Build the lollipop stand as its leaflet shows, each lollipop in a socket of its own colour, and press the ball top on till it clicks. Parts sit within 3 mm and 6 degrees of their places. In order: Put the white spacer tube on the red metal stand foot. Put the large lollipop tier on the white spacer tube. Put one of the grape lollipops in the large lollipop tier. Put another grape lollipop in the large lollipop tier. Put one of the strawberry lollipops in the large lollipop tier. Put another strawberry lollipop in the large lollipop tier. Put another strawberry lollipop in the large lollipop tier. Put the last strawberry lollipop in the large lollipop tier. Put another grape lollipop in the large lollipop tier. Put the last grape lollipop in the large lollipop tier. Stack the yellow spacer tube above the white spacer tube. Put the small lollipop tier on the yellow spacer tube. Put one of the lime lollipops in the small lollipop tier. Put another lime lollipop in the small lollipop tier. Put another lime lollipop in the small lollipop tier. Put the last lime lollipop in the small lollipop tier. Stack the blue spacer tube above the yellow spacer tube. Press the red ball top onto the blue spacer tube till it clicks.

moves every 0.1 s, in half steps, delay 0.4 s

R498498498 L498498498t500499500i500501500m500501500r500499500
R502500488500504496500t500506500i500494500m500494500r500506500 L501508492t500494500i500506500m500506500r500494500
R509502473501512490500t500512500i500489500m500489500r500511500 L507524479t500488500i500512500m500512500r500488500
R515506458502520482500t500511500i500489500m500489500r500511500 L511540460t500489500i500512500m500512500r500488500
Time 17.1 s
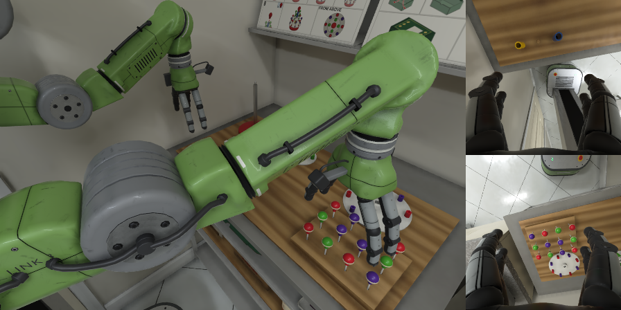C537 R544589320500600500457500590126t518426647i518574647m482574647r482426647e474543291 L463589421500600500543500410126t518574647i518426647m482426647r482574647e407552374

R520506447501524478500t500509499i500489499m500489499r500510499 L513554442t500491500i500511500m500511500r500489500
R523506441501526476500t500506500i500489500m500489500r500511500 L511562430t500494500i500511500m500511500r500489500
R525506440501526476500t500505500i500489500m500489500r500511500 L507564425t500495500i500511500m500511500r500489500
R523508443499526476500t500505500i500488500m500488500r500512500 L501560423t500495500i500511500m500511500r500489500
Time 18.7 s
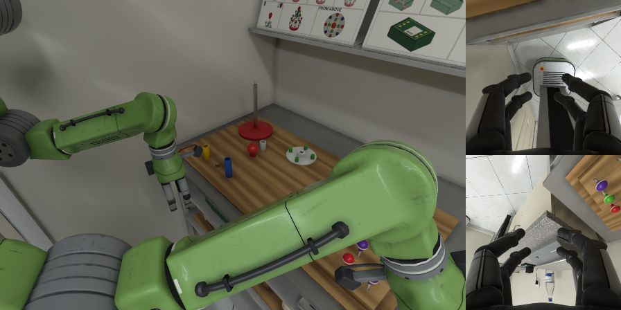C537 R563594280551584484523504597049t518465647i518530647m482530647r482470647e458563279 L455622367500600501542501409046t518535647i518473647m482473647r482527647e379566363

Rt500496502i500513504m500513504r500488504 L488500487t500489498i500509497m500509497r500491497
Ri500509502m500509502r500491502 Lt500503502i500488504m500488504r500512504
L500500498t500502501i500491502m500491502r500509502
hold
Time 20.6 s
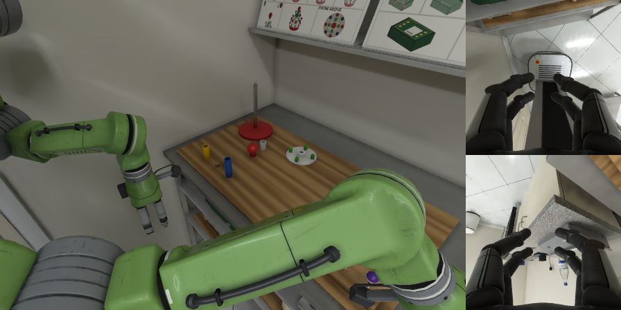C537 R569595275560576477535500594038t518473647i518527647m482527647r482473647e456564279 L444624354500600500545500411029t518523647i518478646m482478646r482522646e369566370

B510502565
B511502570
B512503576
B512503579
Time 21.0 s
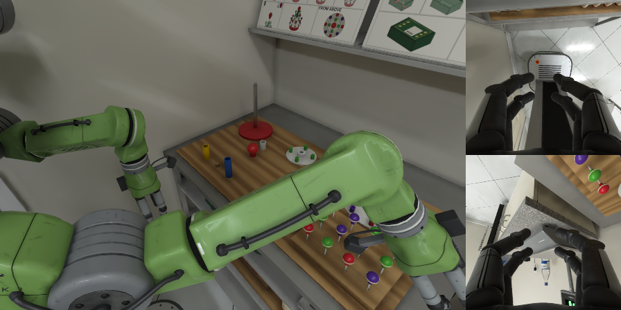C537 R574595300563576485522500597038t518473647i518527647m482527647r482473647e462564289 L441624362500600500556500417029t518523647i518478646m482478646r482522646e364566367

B513503581
B513503582
B513503582
B512503581
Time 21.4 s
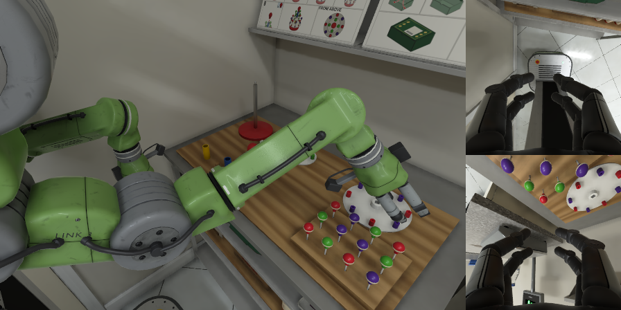C537 R577595340564576499502500600038t518473647i518527647m482527647r482473647e469564306 L433624373500600500572500431029t518523647i518478646m482478646r482522646e357566362

B512502579
B512502576
B511502572
B510503567
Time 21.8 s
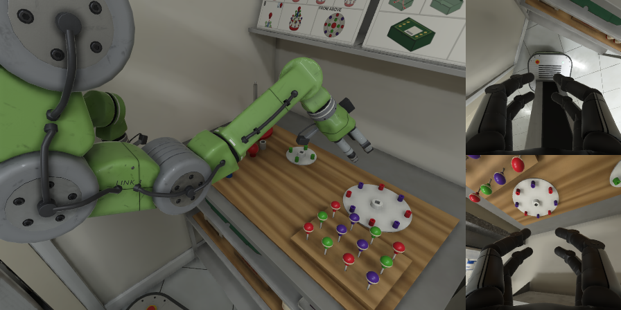C537 R569595386563577514478500597038t518473647i518527647m482527647r482473647e473564327 L421624383500600500587500450029t518523647i518478646m482478646r482522646e350566354

B509502561
B509502554
B507501547
B506501539
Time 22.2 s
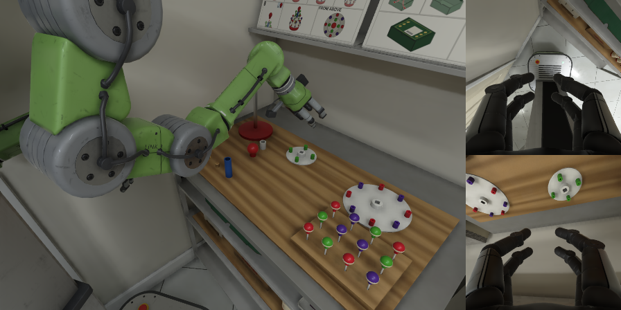C537 R551595426558577528456500590038t518473647i518527647m482527647r482473647e471564347 L408624390500600500596500471029t518523647i518478646m482478646r482522646e345566345

B505501530
B503501521
B501500511
hold
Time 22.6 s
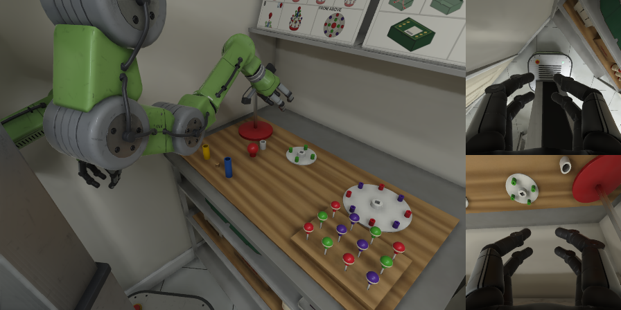C537 R530595455552576538440500580038t518473647i518527647m482527647r482473647e466564363 L397624393500600500599500489029t518523647i518478646m482478646r482522646e343566337

hold
hold
hold
hold
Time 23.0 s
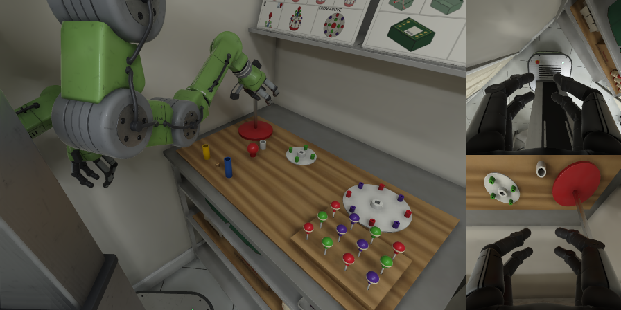C537 R524595462550576541436500577038t518473647i518527647m482527647r482473647e465564366 L393624394500600500600500495029t518523647i518478646m482478646r482522646e343566335

hold
R500506498e500508500 L500508498e500508500
R500520498e500522500 L500522498e500522500
R500538498e500536500 L500538498e500536500
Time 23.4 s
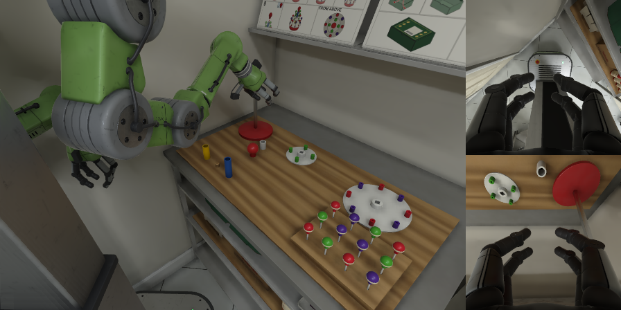C537 R524595462550576541436500577038t518473647i518527647m482527647r482473647e465564366 L394624393500600500600500494029t518523647i518478646m482478646r482522646e343566336

R500548498e500544498 L500548498e500544500
R500552498e500548498 L500552498e500548500
R500548498e500548500 L498548498e500546500
R498542498e500546500 L498544498e500544500
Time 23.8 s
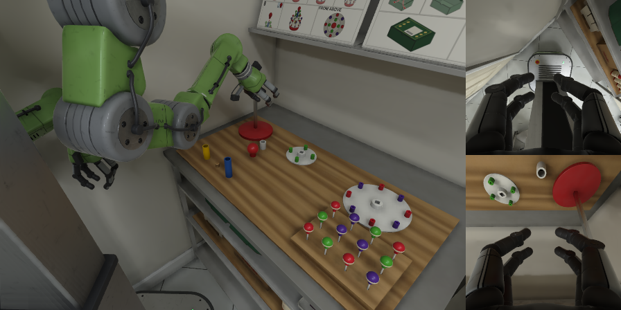C537 R524597462550576541436500577038t518473647i518527647m482527647r482473647e465566366 L394627393500600500600500494029t518523647i518478646m482478646r482522646e343569336

R498542498e500544500 L500544498e500544500
R500538498e500542500 L500538498e500544500
R500524498e500534502 L500524498e500536500
R500508498
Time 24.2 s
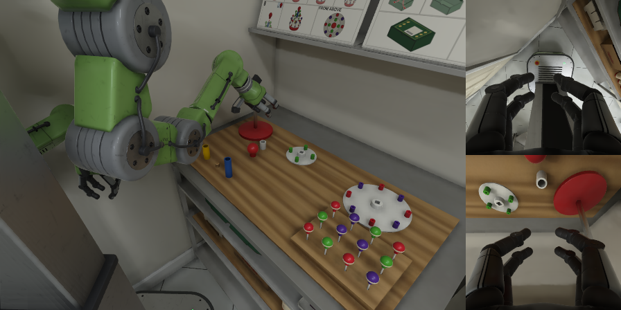C537 R524609462550576541436500577038t518473647i518527647m482527647r482473647e465578366 L394639393500600500600500494029t518523647i518478646m482478646r482522646e343581336

hold
L498500500
hold
hold
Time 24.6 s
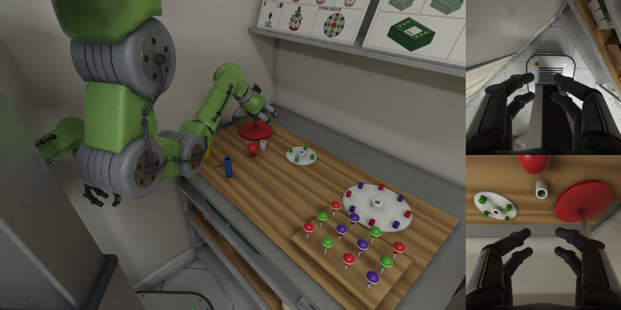C537 R524616462550576541436500577038t518473647i518527647m482527647r482473647e465584366 L394645393500600500600500494029t518523647i518478646m482478646r482522646e343587336

R500526498 L500500498
R500554498
R500576496500498500500
R500582496
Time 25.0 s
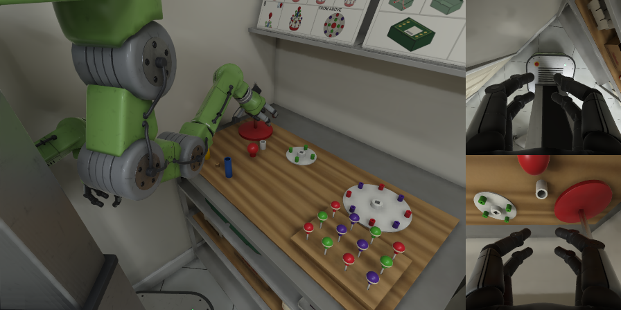C537 R524616462550576541436500577038t518473647i518527647m482527647r482473647e465585366 L394646393500600500600500494029t518523647i518478646m482478646r482522646e343588336

R499574494
R500556496
R498540498
R498526498
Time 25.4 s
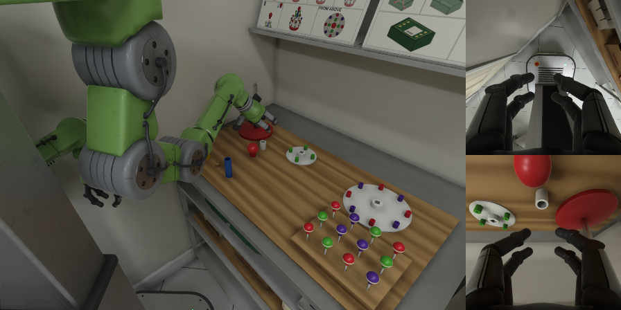C537 R524626462549577541436500577038t518473647i518527647m482527647r482473647e465588365 L394646393500600500600500494029t518523647i518478646m482478646r482522646e343588336

R500512498
R500504498
hold
hold
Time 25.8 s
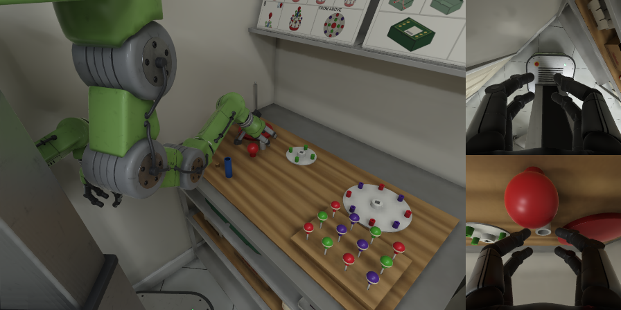C537 R524639461549577541436500577038t518473647i518527647m482527647r482473647e464592364 L394646393500600500600500494029t518523647i518478646m482478646r482522646e343588336

hold
R500496498t500506500i500495500m500495500r500505500
Rt500511500i500489500m500489500r500511500
R500496498t500512500i500488500m500488500r500512500
Rt500505500i500494500m500494500r500506500
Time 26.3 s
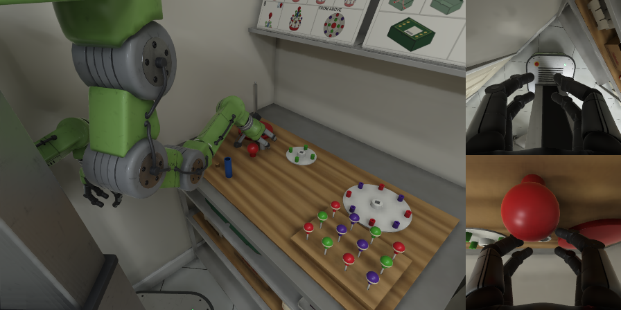C537 R524641461549577541435500576038t518473647i518527647m482527647r482473647e464592364 L394646393500600500600500494029t518523647i518478646m482478646r482522646e343588336

Rt500504498i500494498m500495498r500505498
R500496498t500508496i500487494m500491495r500509495
R498476498t500511495i500483493m500487494r500513494
R498450498500498500500i500485494
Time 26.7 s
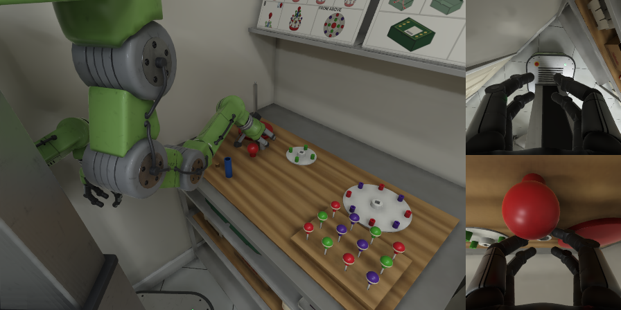C537 R524641461549577541435500576022t518482647i518519647m482519647r482481647e464592364 L394646393500600500600500494029t518523647i518478646m482478646r482522646e343588336

R498424502t500512496i500484494m500493498r500507498
R499408508500496500500m500496499r500504499
R496398519
R495398527500496500500
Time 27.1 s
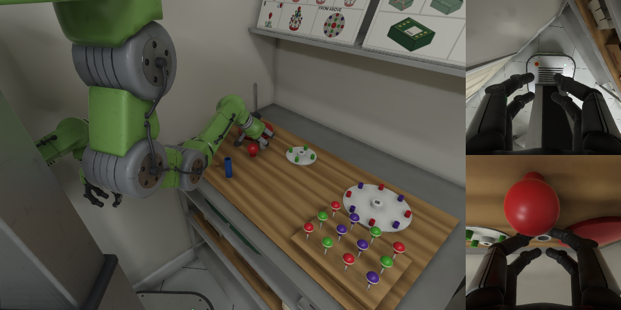C537 R524639461549576541436500576019t518483646i518518646m482509643r482491643e464592364 L394646393500600500600500494029t518523647i518478646m482478646r482522646e343588336

R494402535
R493404543500496500500
R492408551500496500500
R491412558
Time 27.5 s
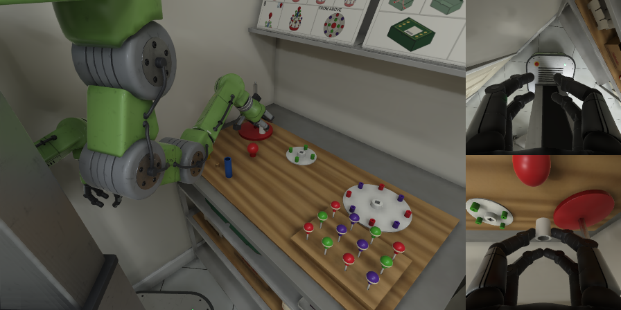C537 R523621463548576543434500575019t518483646i518518646m482506642r482494642e465587366 L394646393500600500600500494029t518523647i518478646m482478646r482522646e343588336

R490418564500496500500
R488420566
R488430562500496500500
R489444556
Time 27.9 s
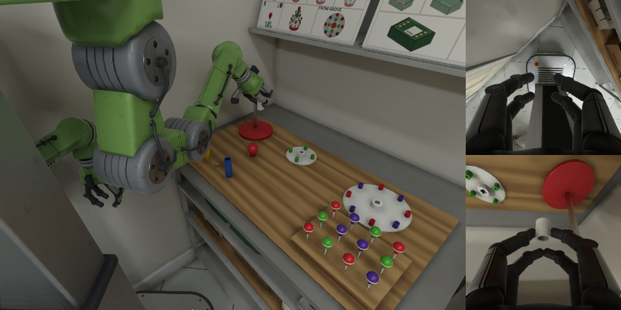C537 R522600473547576544431500573019t518483646i518518646m482506642r482494642e468579377 L394646393500600500600500494029t518523647i518478646m482478646r482522646e343588336

R493468539
R495488525500498500500
R497498510e500484504 Le500502500
hold
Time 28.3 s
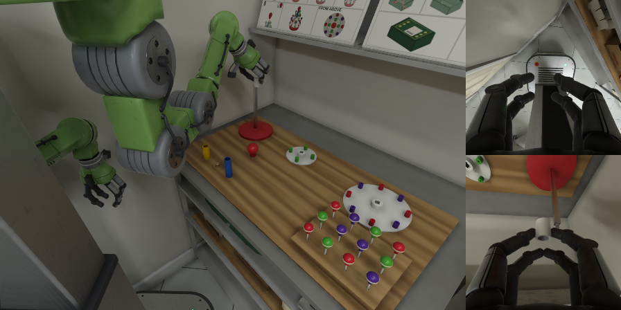C537 R520584487546577545430501571019t518483646i518518646m482506642r482494642e471569392 L394646393500600500600500494029t518523647i518478646m482478646r482522646e343588336

hold
hold
hold
R498500498
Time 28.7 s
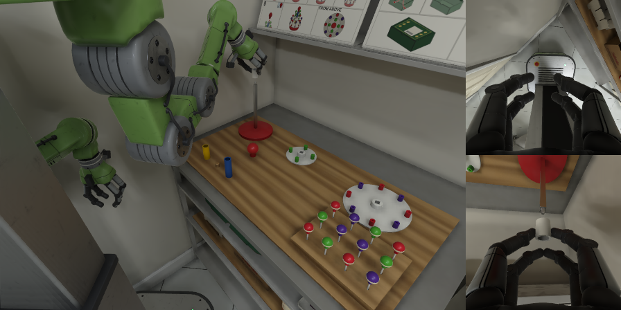C537 R519580494546577545429501570019t518483646i518518646m482506642r482494642e472563397 L394646393500600500600500494029t518523647i518478646m482478646r482522646e343588335

R500504496
R500512496
R500520496
R500524498502500500500
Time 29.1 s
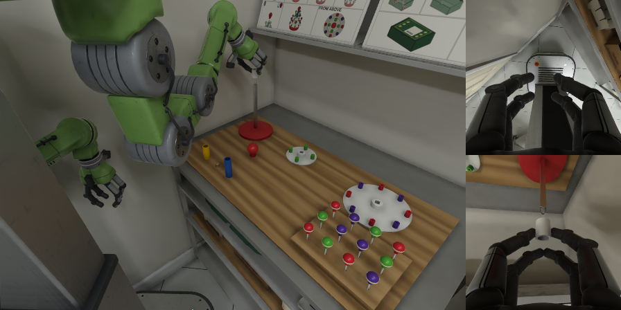C537 R519580493546577545429501570019t518483646i518518646m482506642r482494642e472563397 L394646393500600500600500494029t518523647i518478646m482478646r482522646e343588336

R500526498
R500528498
R498532498
R498546498500506500500
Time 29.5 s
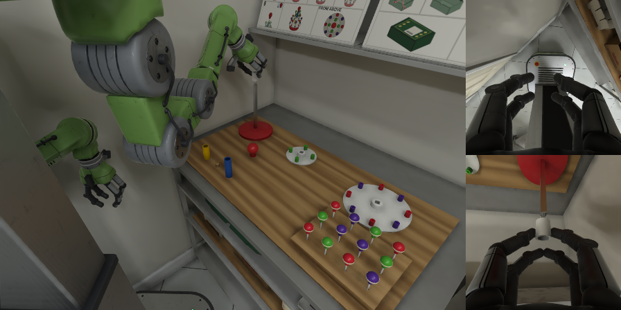C537 R519583493545577545429500570019t518483646i518518646m482506642r482494642e471565396 L394646393500600500600500494029t518523647i518478646m482478646r482523646e343588336

R500560496500512500500
R500568496500516500500
R500570498500520500500
R500570498500522500500
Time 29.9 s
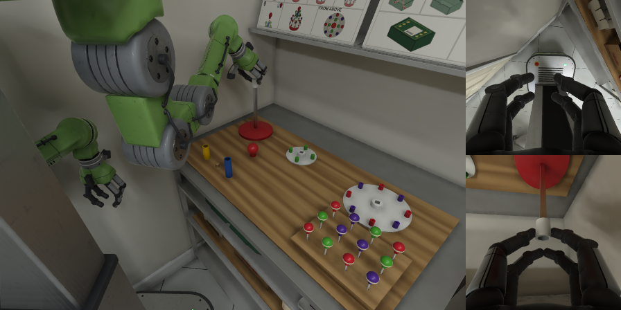C537 R519592493546576545430500572019t518483646i518518646m482506642r482494642e471569395 L394646393500600500600500494029t518523647i518478646m482478646r482522646e343588336

R500568498502524500500
R500568498502524500500
R500570496500524500500
R500570496500522500500
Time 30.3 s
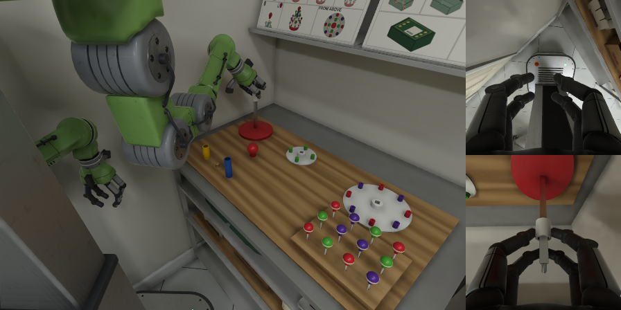C537 R519606493551577539439500580019t518483646i518518646m482506642r482494642e470573395 L394646393500600500600500494029t518523647i518478646m482478646r482522646e343588336

R500568498500522500500 L500500498
R500562498500520500500
R498552496502516500500
R498540496502510500500
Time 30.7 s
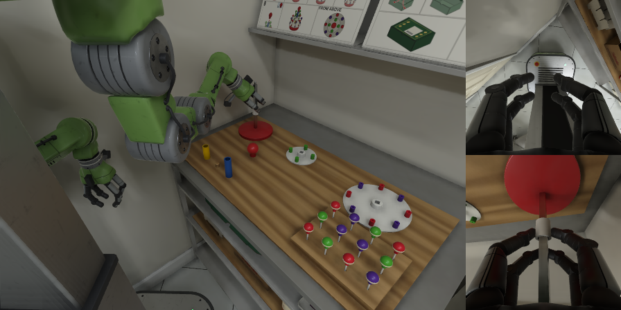C537 R520621493557577529455500589019t518483646i518518646m482506642r482494642e468577398 L394646393500600500600500494029t518523647i518478646m482478646r482522646e343588336

R500524498
R500510498
hold
hold
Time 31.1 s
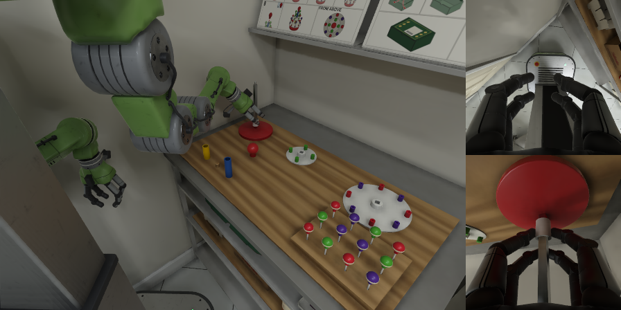C537 R520634492561576521467500595019t518483646i518518646m482506642r482494642e468579403 L394646393500600500600500494029t518523647i518478646m482478646r482522646e343588336

hold
hold
Rt500506498i500492498m500498499r500502499
Rt501500500i500499500m500499500r500501500
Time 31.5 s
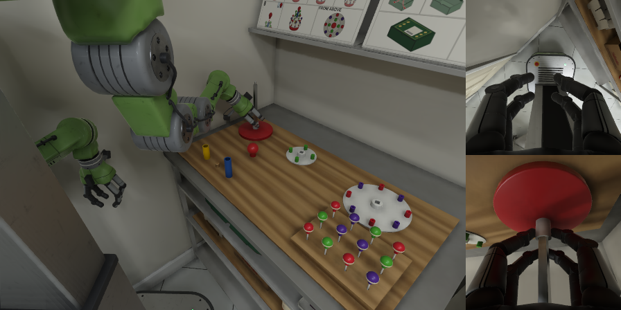C537 R520637492561576521468500595019t518483646i518518646m482506642r482494642e468579403 L394646393500600500600500494029t518523647i518478646m482478646r482522646e343588336

Rt500499500i500501500m500501500r500499500
R496498497t500498500i500501500m500502500r500498500
R479492493t500498500i500502500m500503500r500497500
R462484485500502500500t500497500i500502500m500503500r500497500
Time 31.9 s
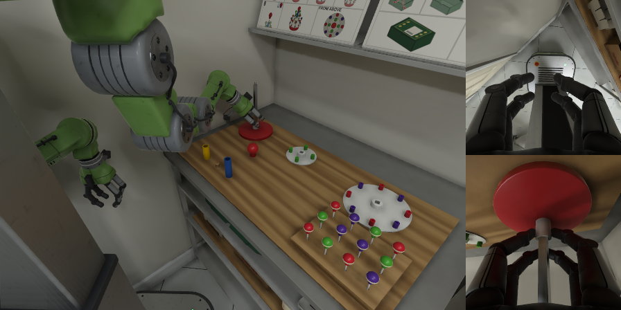C537 R520637492561576521468500595020t518483647i518518646m482507642r482493642e468579403 L394646393500600500600500494029t518523647i518478646m482478646r482522646e343588336

R448478474500504500500t500492500i500508500m500513502r500487502
R443474465500508500500t500492500i500509500m500517503r500482503
R456474451500510500500t500494500i500506500m500515502r500482503
R479474444500510498500i500503500m500510502r500490502
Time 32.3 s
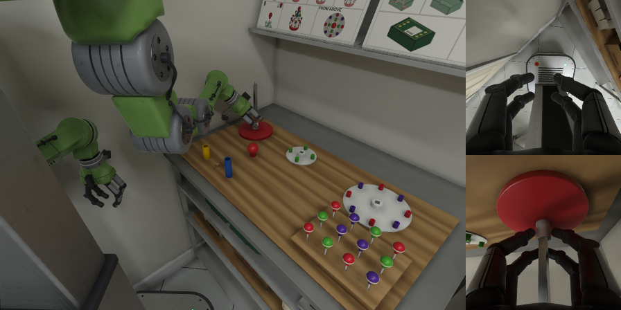C537 R516635491561577521468500595025t519480647i518521647m482510643r482490643e466580401 L394646393500600500600500494029t518523647i518478646m482478646r482522646e343588336

R512482434498512498500m500504501
R539486427498512500500
R563492424498514500500
R579494424500516500500
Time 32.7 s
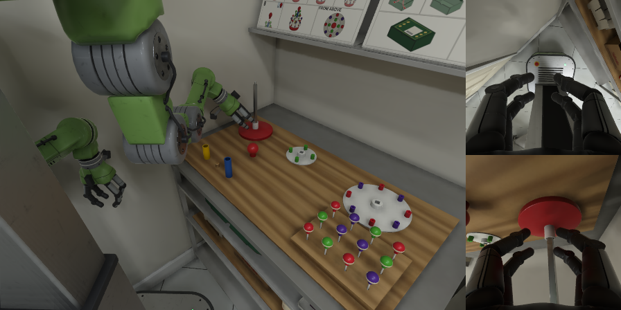C537 R507631483562577518473499596041t519472647i518528647m482527646r482473646e462582396 L394646393500600500600500494029t518523647i518478646m482478646r482522646e343588336

R588496427500516500500
R586498431498516498500
R586500433498516498500
R586500433500514498500
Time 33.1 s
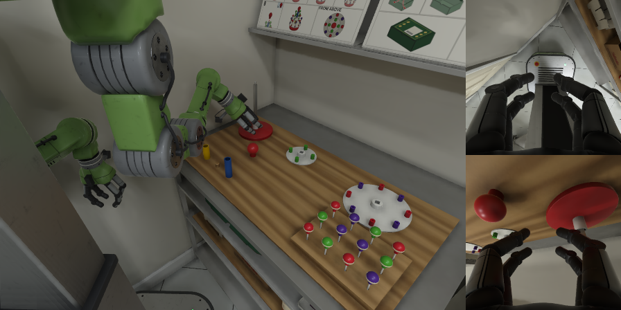C537 R516628468563577512481500598041t519471647i518529647m482529647r482472646e464585385 L394646393500600500600500494029t518523647i518478646m482478646r482522646e343588336

R588498433500514498500
R586498433500516500500
R586498433500516500500
R586500433500514498500
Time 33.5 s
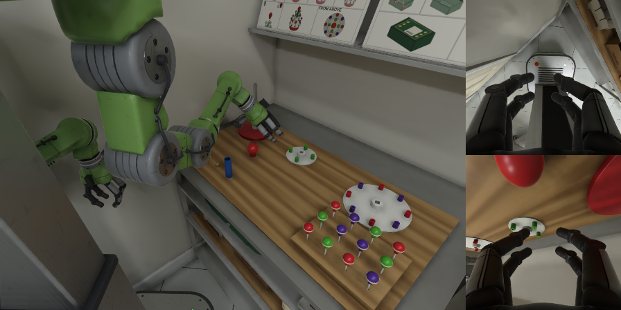C537 R535628453564577505492500600041t519471647i518529647m482529647r482472646e468587378 L394646393500600500600500494029t518523647i518478646m482478646r482522646e343588336

R584500431500514498500
R582498429500516498500
R579498426500516500500
R577498422500514500500
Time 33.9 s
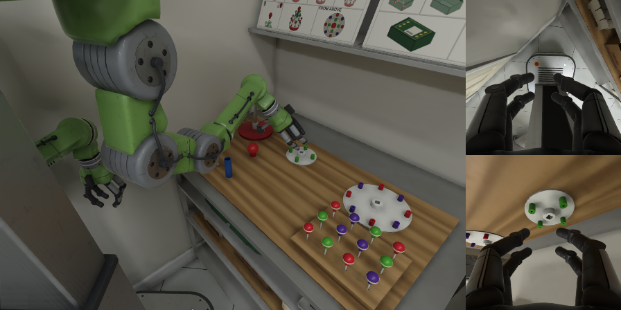C537 R554628438564577498503500600041t519471647i518529647m482529647r482472646e473588375 L394646393500600500600500494029t518523647i518478646m482478646r482522646e343588336

R573498420500514498500
R568498417500514498500
R564498411500514500500
R559496408500514498500
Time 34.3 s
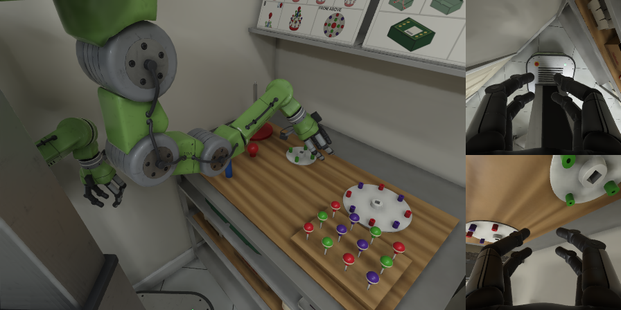C537 R572629423563577491514500599041t519471647i518529647m482529647r482472646e479589373 L394646393500600500600500494029t518523647i518478646m482478646r482522646e343588336

R553500405500514498500
R548502403500516498500
R545506408500514500500
R540510414498512500500
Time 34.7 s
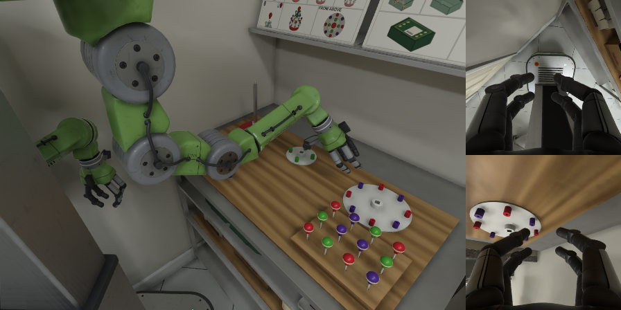C537 R587629404562577485524500597041t519471647i518529647m482529647r482472646e485588370 L394646393500600500600500494029t518523647i518478646m482478646r482522646e343588336

R526518436498510500500
R515522462500508498500
R506516483
hold
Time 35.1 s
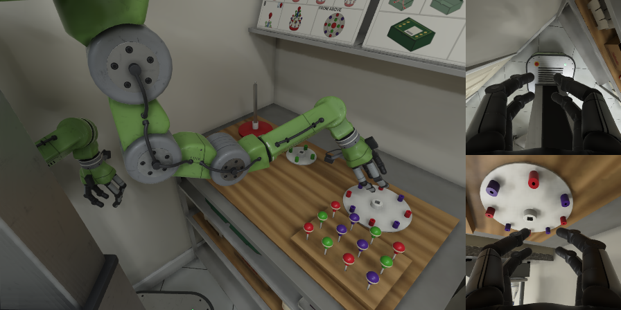C537 R599631382560577478535500594041t519471647i518529647m482529647r482472646e491588364 L394646393500600500600500494029t518523647i518478646m482478646r482522646e343588336

R496498499
hold
hold
hold
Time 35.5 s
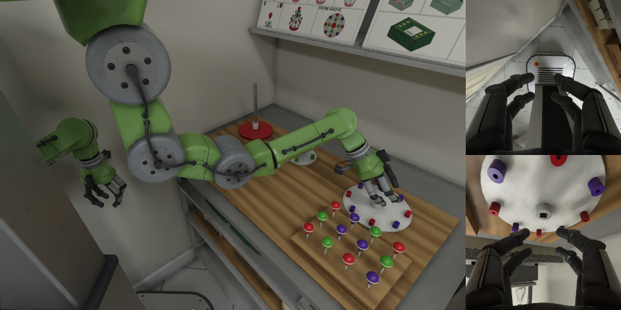C537 R601634377559577476538500592041t519471647i518529647m482529647r482472646e493589363 L394646393500600500600500494029t518523647i518478646m482478646r482522646e343588336

hold
R498498500
hold
R496496500
hold
R498498500
hold
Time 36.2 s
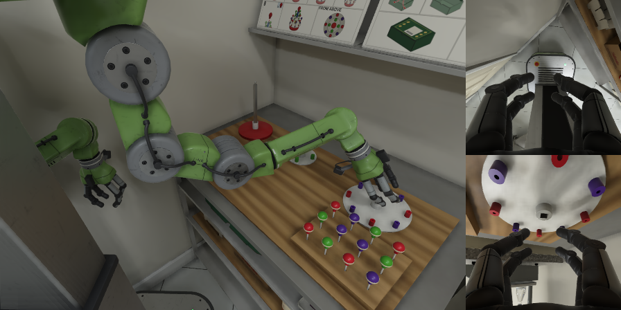C537 R601634377559577475538500592041t519471647i518529647m482529647r482472646e492589363 L394646393500600500600500494029t518523647i518478646m482478646r482522646e343588336

R498502500
R494520503
R493540505
R494540503
R498530500
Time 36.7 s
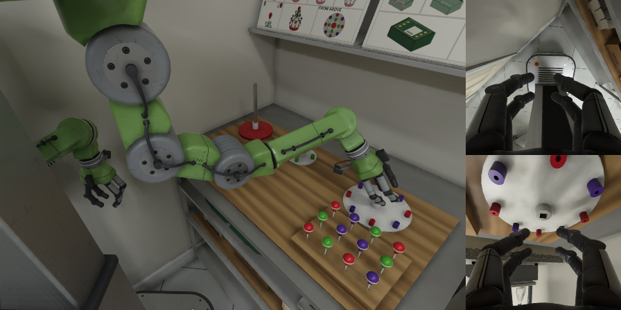C537 R601634377560577475538500592041t519471647i518529647m482529647r482472646e492589363 L394646393500600500600500494029t518523647i518478646m482478646r482522646e343588336

R498514500
hold
hold
R498500498
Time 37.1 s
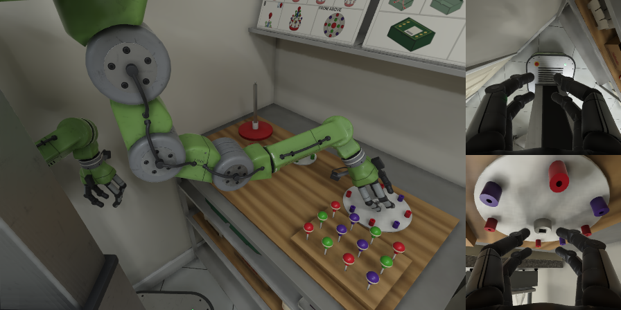C537 R600642378559577475538500592041t519471647i518529647m482529647r482472646e492591364 L394646393500600500600500494029t518523647i518478646m482478646r482522646e343588336

hold
Ri500501500
Rt500499499
hold
Rt500503500i500498500m500497500r500502500
R500500498t500509500i500492500m500492500r500508500
Rt500511500i500488500m500488500r500511500
Rt500511500i500488500m500488500r500511500
